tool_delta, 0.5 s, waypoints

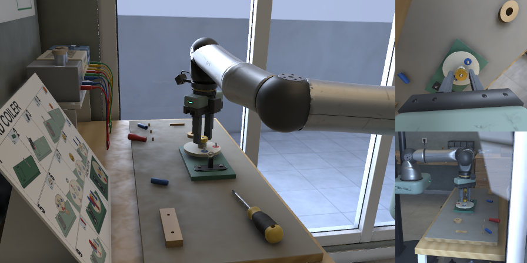R 25 350 973, 0 100 0, 62 0 78, 37. Base. Camera 429, 1 32 95, 100 -3 0

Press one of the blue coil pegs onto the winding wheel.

R496477473501510495498
